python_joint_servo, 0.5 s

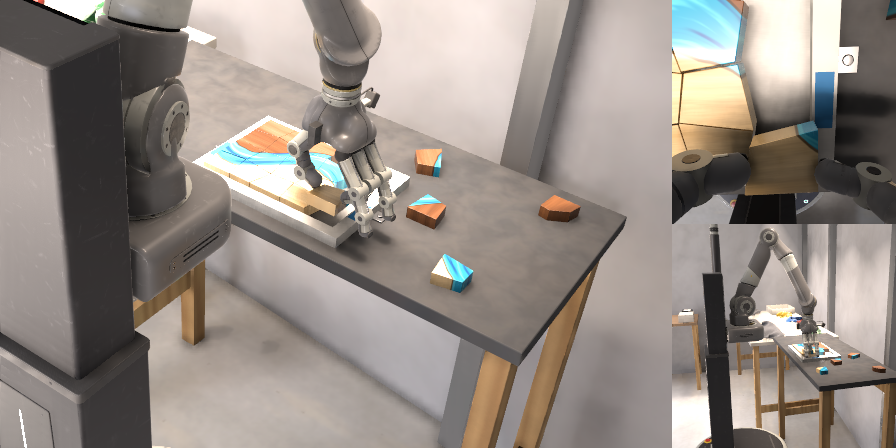R joints -13 20 -30 137 15 31 52, 410 -89 62, 1 0 -100, -9 -100 0, 43, tips 0 -35 158, 30 95 176, 0 31 160, -30 94 176. Torso joints 770. Base. Camera -679 -729 926, 70 40 -59, 55 -83 9
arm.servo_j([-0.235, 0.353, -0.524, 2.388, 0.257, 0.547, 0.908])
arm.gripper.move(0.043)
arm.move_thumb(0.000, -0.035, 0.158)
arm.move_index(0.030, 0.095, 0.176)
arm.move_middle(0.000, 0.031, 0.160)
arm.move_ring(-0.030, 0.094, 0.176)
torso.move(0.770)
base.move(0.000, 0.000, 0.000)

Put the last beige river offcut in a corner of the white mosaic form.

arm.servo_j([-0.226, 0.349, -0.518, 2.407, 0.287, 0.504, 0.913])
arm.gripper.move(0.029)
arm.move_thumb(0.000, -0.029, 0.155)
arm.move_middle(0.000, 0.022, 0.157)
